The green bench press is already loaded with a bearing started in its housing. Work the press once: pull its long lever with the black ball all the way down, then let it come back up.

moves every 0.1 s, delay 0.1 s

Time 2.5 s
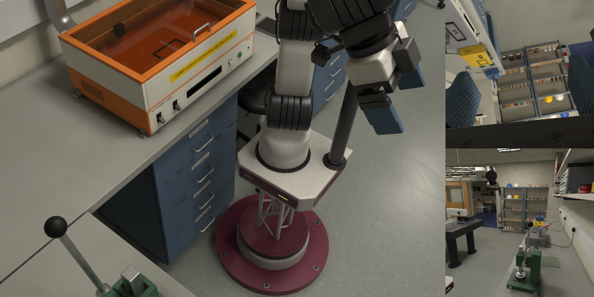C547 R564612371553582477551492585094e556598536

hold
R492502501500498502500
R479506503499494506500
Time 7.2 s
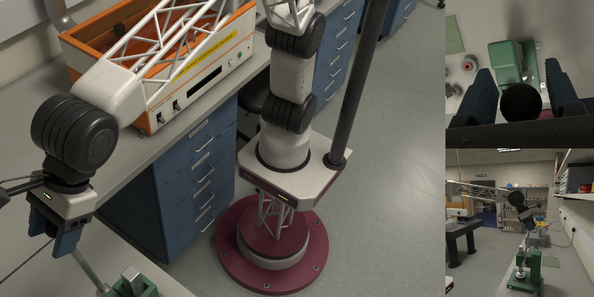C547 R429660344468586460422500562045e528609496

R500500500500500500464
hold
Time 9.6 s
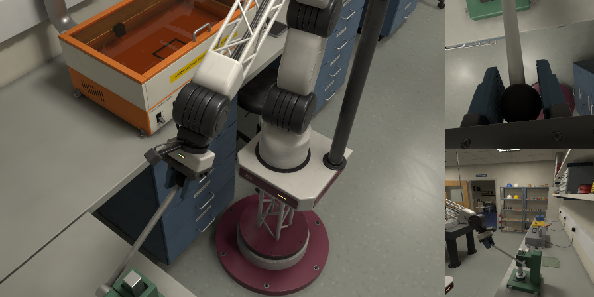C547 R475703402473590466422500562036e560603547

R508542510
R507543509
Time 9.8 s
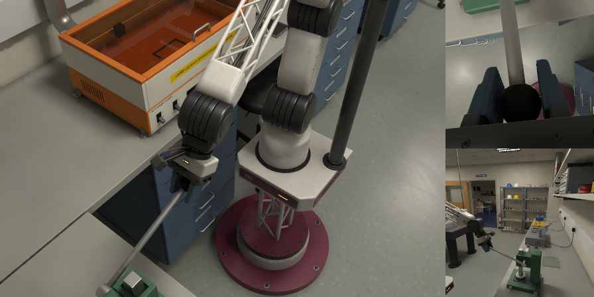C547 R477710404473590466422500562036e560604548

R505543507
R504542505501500499500
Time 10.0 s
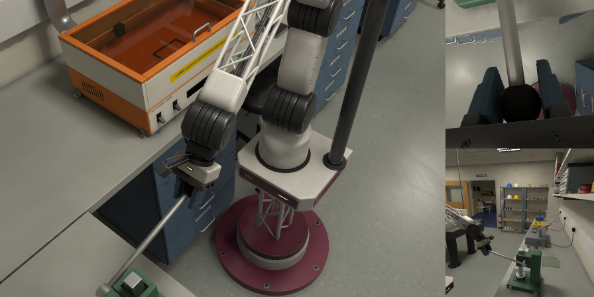C547 R478718406473590466422500562036e559604547

R502539503
R501536501
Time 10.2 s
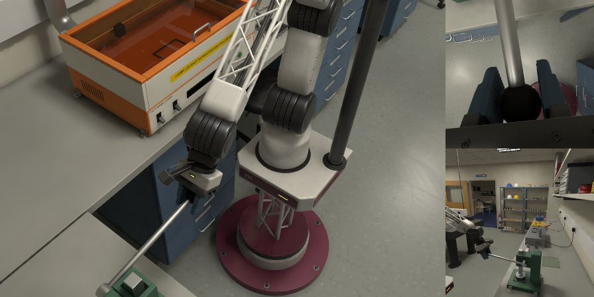C547 R479725407473590466422500562036e558605545

R500534500
R499531499
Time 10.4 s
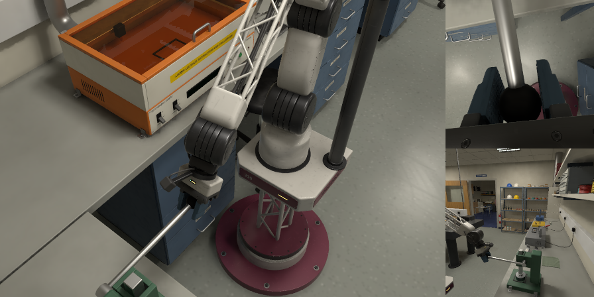C547 R479731407474590466422500562036e557605542

R499526499
R499520498
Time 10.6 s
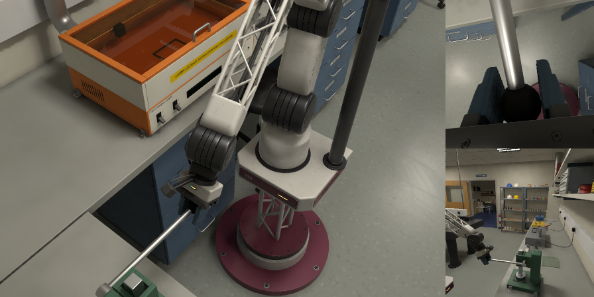C547 R479736407474590466422500562036e556606540

R499515499
hold
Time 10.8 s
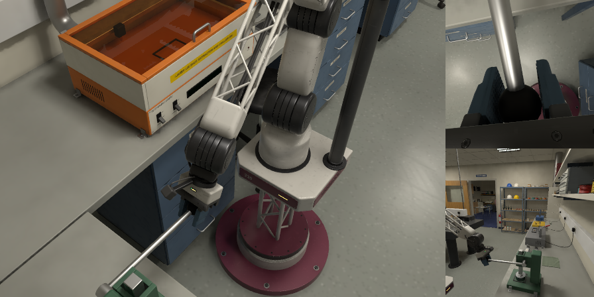C547 R479737407474590466422500562036e555606539

R499511499
hold
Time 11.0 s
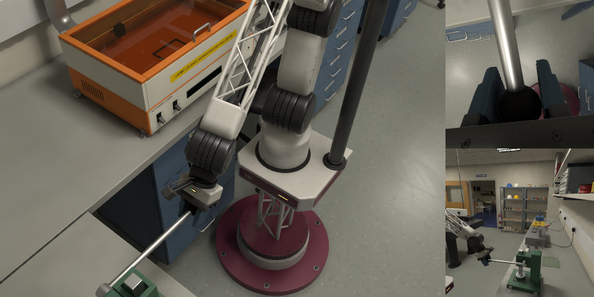C547 R479737407474590466422500562036e555606539

hold
R499500499
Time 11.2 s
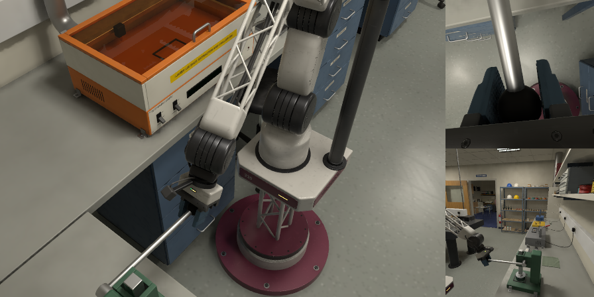C547 R479737407474590466422501562036e555606539

R500488500
R499475500
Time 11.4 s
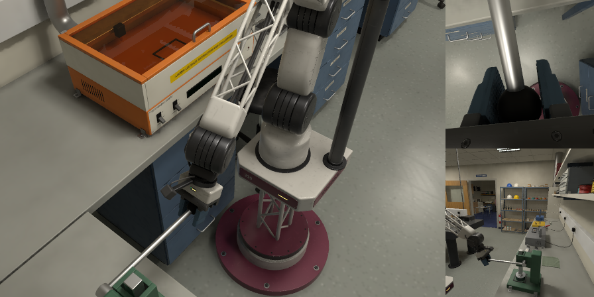C547 R479736407474591466422501562036e555606539

R498462498
R496452495
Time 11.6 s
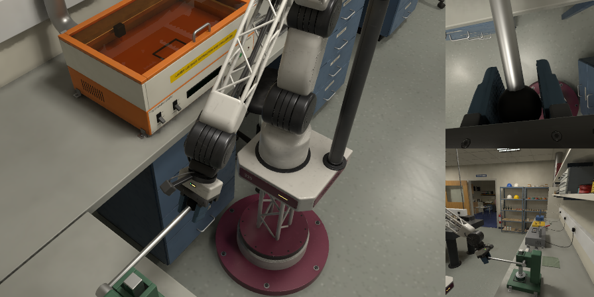C547 R479730407474591466422501562036e556605541

R493449492500500501500
R490447488
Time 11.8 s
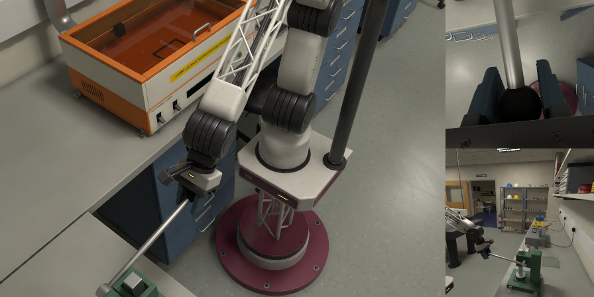C547 R478720406474591466422501562036e558605545

R488448485499500501500
R485449481
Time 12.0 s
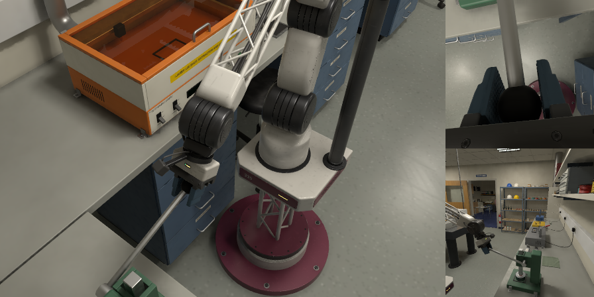C547 R476710404474590466422500562036e559604547

R483451479499500501500
R480453475
